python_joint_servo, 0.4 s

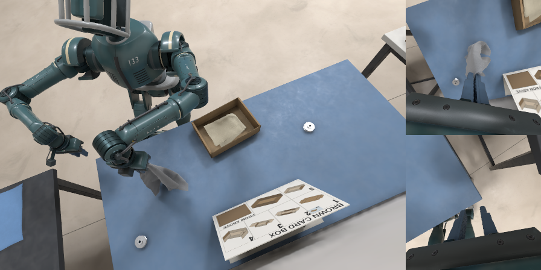R joints 88 54 -84 110 -90 94 51, 431 -231 932, 0 0 -100, 9 -100 0, 28. L joints 111 22 -88 63 104 -107 40, 546 145 1114, 0 -1 -100, 6 100 -1, 3. Torso joints 347. Base. Camera 724 438 1776, -41 -12 -90, -5 99 -11
right.servo_j([1.530, 0.946, -1.464, 1.928, -1.569, 1.645, 0.891])
right.gripper.move(0.028)
left.servo_j([1.936, 0.391, -1.535, 1.106, 1.807, -1.864, 0.699])
left.gripper.move(0.003)
torso.move(0.347)
base.move(0.000, 0.000, 0.000)

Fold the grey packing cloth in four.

left.servo_j([2.057, 0.351, -1.624, 1.010, 1.908, -1.897, 0.864])
left.gripper.move(0.004)
